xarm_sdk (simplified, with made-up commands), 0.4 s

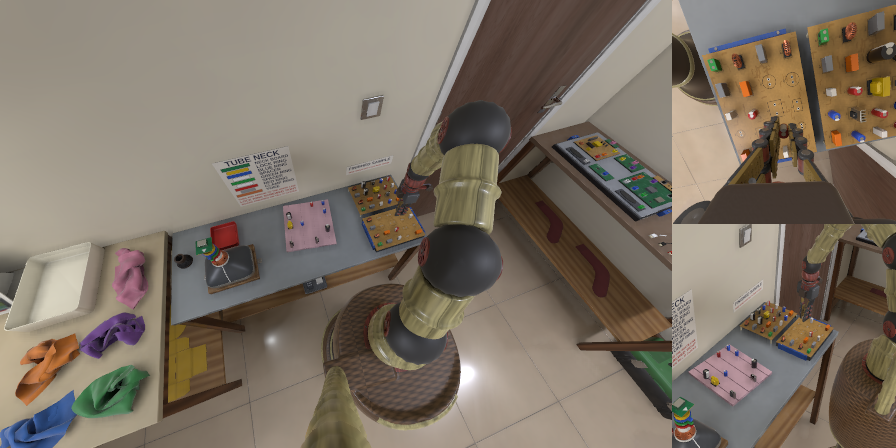R 526 -244 107, 0 1 -100, 100 -8 0, 13. Camera 42 173 1002, 47 -11 -88, -22 -97 0
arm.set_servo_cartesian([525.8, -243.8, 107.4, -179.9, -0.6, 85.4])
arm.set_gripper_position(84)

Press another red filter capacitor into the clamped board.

arm.set_servo_cartesian([516.7, -276.8, 75.7, -180.1, -0.2, 95.3])
arm.set_gripper_position(0)
